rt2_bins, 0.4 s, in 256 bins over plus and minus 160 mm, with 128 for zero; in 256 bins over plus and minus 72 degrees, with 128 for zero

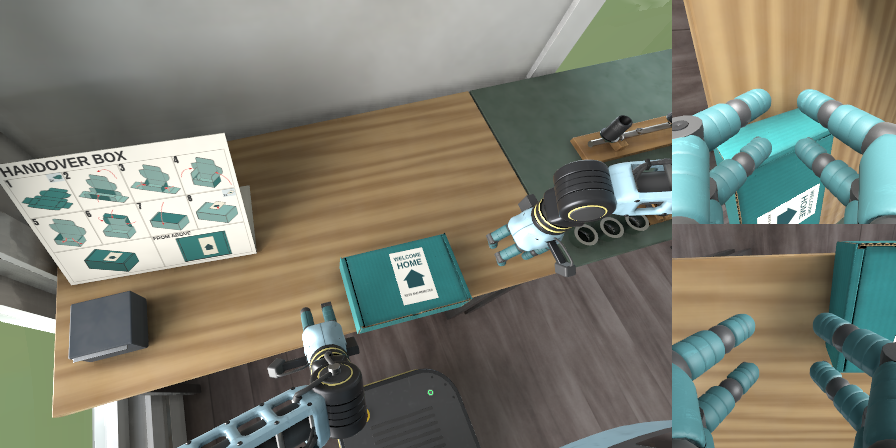R 375 -194 955, 0 0 -100, 3 100 0, 35, tips 19 -26 131, 19 26 131, -19 26 132, -19 -26 131. L 349 198 920, 57 -2 -82, 82 -3 57, 15, tips 19 16 131, 19 -16 131, -19 -16 131, -19 16 131. Base. Camera 231 214 1607, 40 -14 -91, -28 -96 2

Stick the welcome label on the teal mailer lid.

1 128 128 128 128 128 128 175 128 128 128 128 128 128 128 128 128 128 128 128 128 128 128 128 128 128 220 128 128 128 128 128 128 128 128 128 128 128 128 128 128 128
